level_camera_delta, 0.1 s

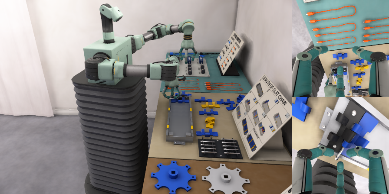R 142 758 1464, 1 100 0, -13 0 -99, 34, tips 0 -26 133, 21 13 133, -22 12 133. L 273 593 1730, 0 100 0, 97 0 25, 72, tips 0 44 147, 38 -22 147, -38 -22 147. Base. Camera 807, -2 45 89, 100 4 0

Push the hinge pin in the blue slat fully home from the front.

R500488505503508488530t500486509i514508510m486508511 L500500500500500500501t500500500i500500500m500500500 B500500500
